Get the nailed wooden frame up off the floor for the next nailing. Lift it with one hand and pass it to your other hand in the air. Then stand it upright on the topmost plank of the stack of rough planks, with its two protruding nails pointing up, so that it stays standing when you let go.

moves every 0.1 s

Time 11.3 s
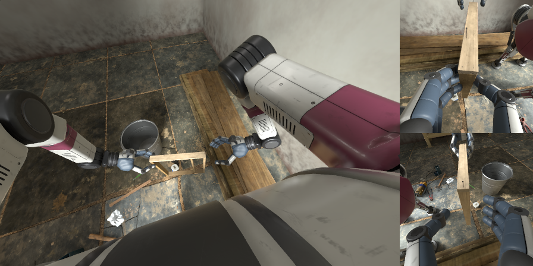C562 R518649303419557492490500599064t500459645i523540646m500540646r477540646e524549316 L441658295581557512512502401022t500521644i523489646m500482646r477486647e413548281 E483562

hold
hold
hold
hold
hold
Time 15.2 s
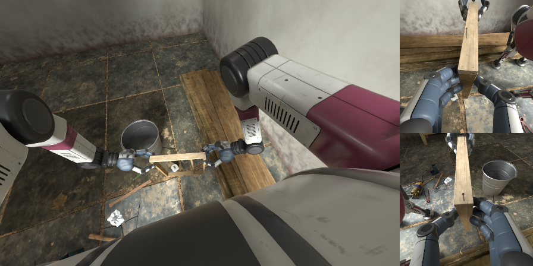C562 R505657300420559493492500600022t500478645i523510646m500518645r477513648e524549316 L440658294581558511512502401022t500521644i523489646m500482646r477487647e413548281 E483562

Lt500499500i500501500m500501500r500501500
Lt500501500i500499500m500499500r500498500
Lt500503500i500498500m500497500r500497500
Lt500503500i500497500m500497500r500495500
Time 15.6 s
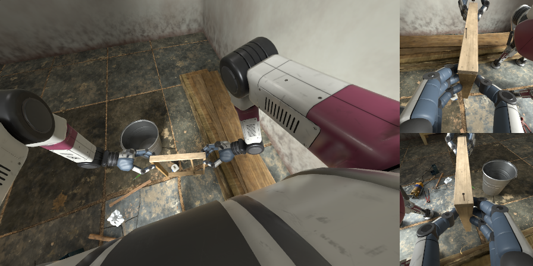C562 R505657300420559493492500600022t500478645i523511646m500518645r477513648e524549316 L440658295581558511512502401027t500524645i523487647m500479646r477485647e413548281 E483562

Lt500508500i500488499m500492500r500486500
Lt500518500i500477499m500484500r500479500
Lt500524500i500476500m500478500r500475500
Lt500525500i500472500m500476500r500475500
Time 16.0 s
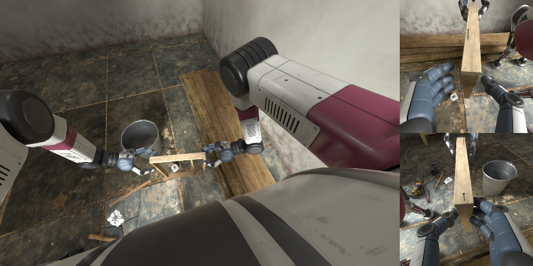C562 R505657300420559493492500600022t500478645i523511647m500518645r477513648e524549316 L440658295581557511512502401061t500541645i523465647m500462647r477463647e413548281 E483562

Lt500516500m500484500
Lt500507500
hold
hold
Lm500499500
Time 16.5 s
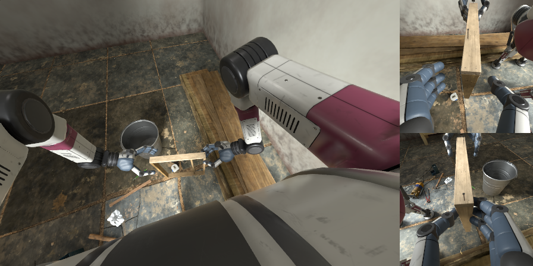C562 R505657300420559493492500600022t500478645i523511647m500518645r477513648e524549316 L440658295581557511512502401084t500552645i523450647m500450647r477450647e413548281 E483562

R504499501 L496498499
R512499503500502501500 L488495499
R525498506500507501500 L477490497500499500500
R537498509501511501500t500525489i500487494m500490497r500481491 L468487494500497500500
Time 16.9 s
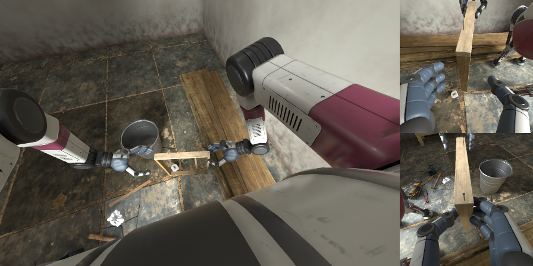C562 R512657302419559498498500600022t500478645i523511647m500518645r477513648e528550317 L434656294581558512513502401084t500551645i523450647m500450647r477450647e411547280 E483562

R545498511501515500500t500528487i500485493m500489496r500479490 L461486491499494500500
R549498512500518500500t500531484i500483492m500487495r500478489 L460487488498492499500
R549498512500519501500t500532484i500482492m500486495r500477489 L463490487498490499500e473494486
R548499511501519501500 L470494487498489499500e475496486
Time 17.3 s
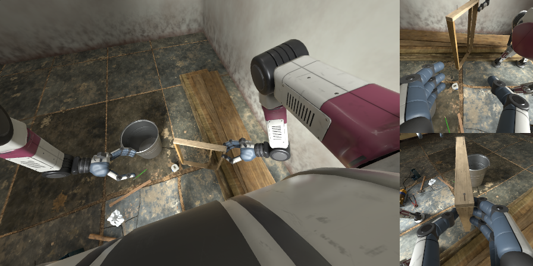C562 R532656308422559519523499597022t500478645i523511646m500518645r477513648e544553322 L418651289579557521526500403084t500552645i523450647m500450647r477450647e401543276 E483562

R545499511501520501500r500477488 L478498488498490499500
R543500510501520501500e535509500 L486500491498492499500
R541501510501520501500 L492500495499495499500
R539501510501520500500
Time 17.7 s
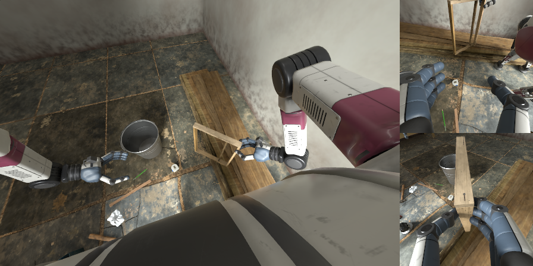C562 R550656313430559541550498587022t500478645i523510646m500518645r477513648e559556322 L413651286578557527535497406084t500552645i523450647m500450647r477450647e395543272 E483562

R536502509501520500500
R534503508501520501500
R536504509501520501500
R541505511501520501500
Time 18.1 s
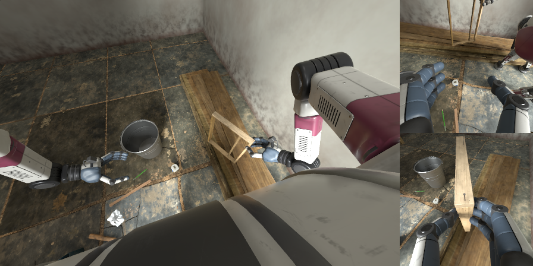C562 R565658317445558560573498569022t500478645i523510646m500518645r477513648e572558321 L413651286578557527535497406084t500552645i523450647m500450647r477450647e395543272 E483562

R542507511501520500500
R540509510501520500500e525508491
R535511508501519500500
R528512507501518501500
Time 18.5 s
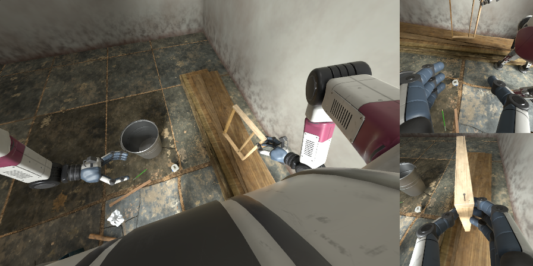C562 R582662322464558573589498546022t500478645i523510646m500518645r477513648e583561317 L413651286578557527535497406084t500552645i523450647m500450647r477450647e395543272 E483562

R521512506501517500500
R515511504501515500500
R510509502501512500500
R506507501501509500500
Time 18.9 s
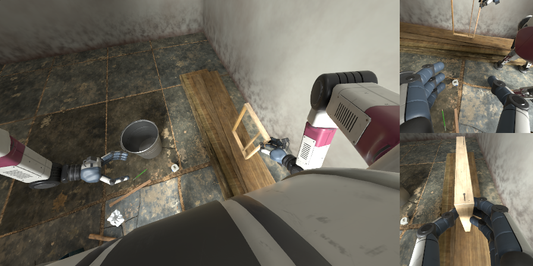C562 R588667324479557579596497527022t500478645i523510646m500518645r477513648e588564314 L413651286578557527535497406084t500552645i523450647m500450647r477450647e395543272 E483562

R503505501501505500500
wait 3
Ri500483492r500476488
hold
hold
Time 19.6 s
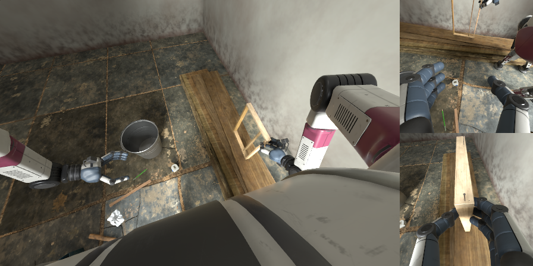C562 R588668324481557580597497525022t500478645i523510646m500518645r477513648e588565314 L413651286578557527535497406084t500552645i523450647m500450647r477450647e395543272 E483562

R500501500
R500503500500501500500
R500505500499501500500
R500505500499500499500
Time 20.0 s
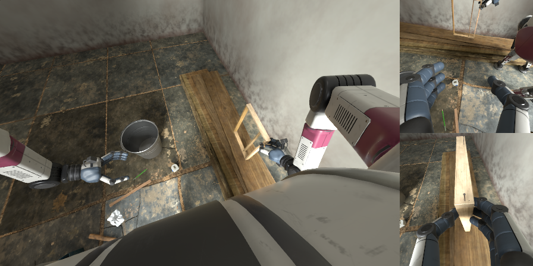C562 R588669324482558579597497524022t500478645i523510646m500518645r477513648e588565314 L413651286578557527535497406084t500552645i523450647m500450647r477450647e395543272 E483562

R500505500499500499500
R500505500498500499500
R500505500
R500505500
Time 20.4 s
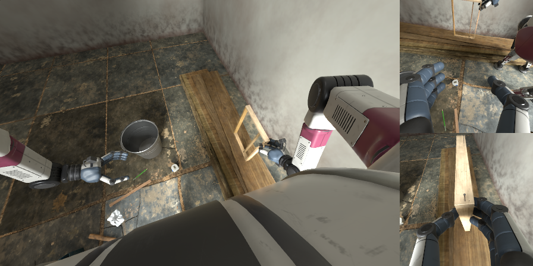C562 R588671324483560578597496524022t500478645i523510646m500518645r477513648e587566314 L413651286578557527535497406084t500552645i523450647m500450647r477450647e395543272 E483562

R499506499
R499506499
R500500500
hold
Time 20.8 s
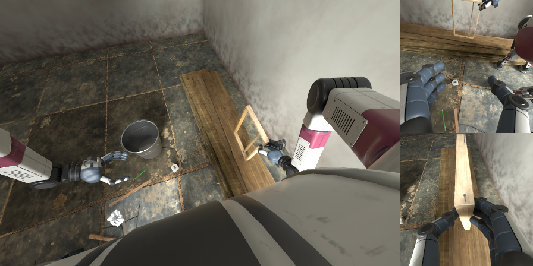C562 R588672324483560578597496524022t500478644i523510646m500518645r477513648e587567313 L413651286578557527535497406084t500552645i523450647m500450647r477450647e395543272 E483562

Rt500531485r500475487
hold
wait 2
R500500500500500500500t500521492i500489496m500490497r500483493
Rt500505498i500497499m500498499r500496498
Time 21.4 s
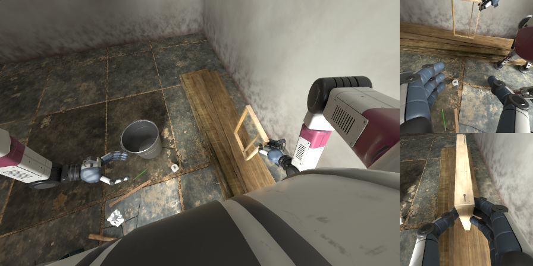C562 R588672324483560578597496524022t500478645i523510646m500518645r477513648e587566314 L413651286578557527535497406084t500552645i523450647m500450647r477450647e395543272 E483562

Rt500499500i500501500m500501500r500501500
Rt500498500i500502500m500502500r500503500
Rt500497500i500503499m500503500r500504500
Rt500495500i500506499m500505500r500508500
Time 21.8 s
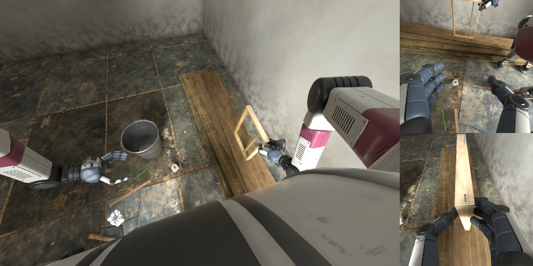C562 R588672324483560578597497524027t500476645i523513647m500520646r477514647e587566314 L413651286578557527535497406084t500552645i523450647m500450647r477450647e395543272 E483562

Rt500485500i500517499m500515501r500518499
Rt500479500i500530500m500522501r500527499
Rt500479500i500527501m500522501r500525500
Rt500487500i500519500m500513500r500517500
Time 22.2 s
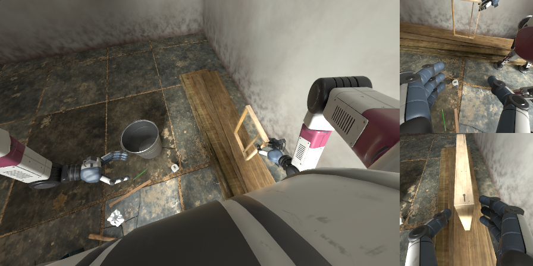C562 R588672324483560578597496524063t500459645i523537647m500540647r477538647e587566313 L413651286578557527535497406084t500552645i523450647m500450647r477450647e395543272 E483562

Rt500494500
hold
R500498498i500501500
R502493491
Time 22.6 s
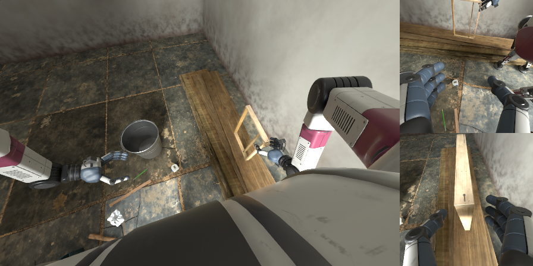C562 R588672324483560578597496524074t500453645i523545646m500545647r477545647e587566313 L413651286578557527535497406084t500552645i523450647m500450647r477450647e395543272 E483562

R504487483
R505480473
R506475465
R505473461
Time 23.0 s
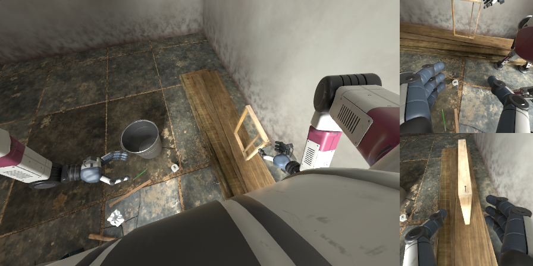C562 R590664313483560578597496524074t500453645i523545647m500545647r477545647e591564313 L413651286578557527535497406084t500552645i523450647m500450647r477450647e395543272 E483562

R504474462
R502478465e514501493
R501482470e522499489
R500487477e525496488
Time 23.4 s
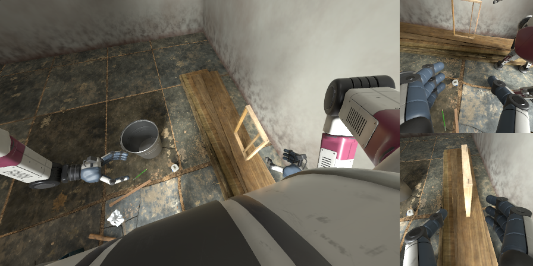C562 R592655299483561578597496524074t500453645i523545647m500545647r477545647e597564310 L413651286578557527535497406084t500552645i523450647m500450647r477450647e395543272 E483562

R499491485e522496489
R499496492
hold
R500500500
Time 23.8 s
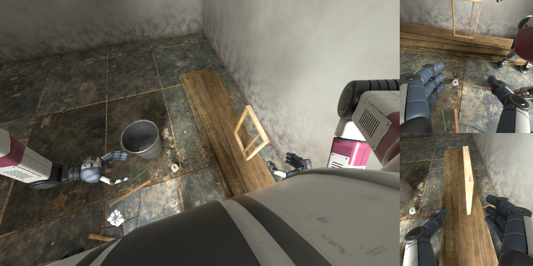C562 R591652294483560578597496524074t500453645i523545647m500545647r477545647e603563307 L413651286578557527535497406084t500552645i523450647m500450647r477450647e395543272 E483562

hold
hold
hold
hold
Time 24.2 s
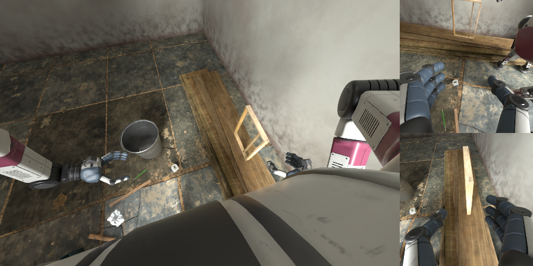C562 R591652294483560578597496524074t500453645i523545647m500545647r477545647e603563307 L413651286578557527535497406084t500552645i523450647m500450647r477450647e395543272 E483562

hold
hold
hold
hold
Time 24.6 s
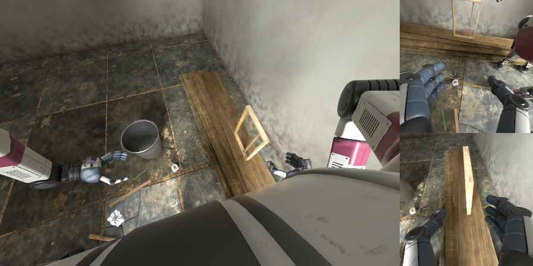C562 R591652294483560578597496524074t500453645i523545647m500545647r477545647e603563307 L413651286578557527535497406084t500552645i523450647m500450647r477450647e395543272 E483562

done
